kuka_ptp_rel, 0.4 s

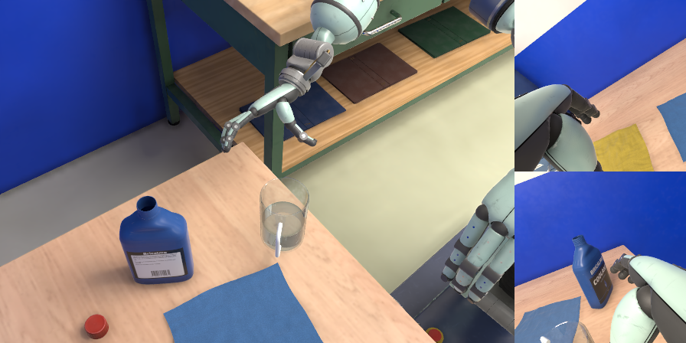R joints 33 101 -54 110 113 -2 41, 520 -456 174, 47 66 -58, 84 -53 7, 96, tips 15 -37 106, 21 130 107, 4 130 108, -13 131 104. L joints 119 10 -82 72 -101 94 -119, 592 -19 437, 0 0 -100, -100 0 0, 96, tips 15 12 123, 21 -106 124, 4 -106 125, -13 -107 122. Torso joints 178. Camera 998 69 953, -42 -49 -76, -76 65 0

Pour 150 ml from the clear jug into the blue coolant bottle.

R: PTP_REL {A1 -3.32, A2 -4.17, A3 -8.53, A4 1.12, A5 -5.10, A6 16.73, A7 9.34}
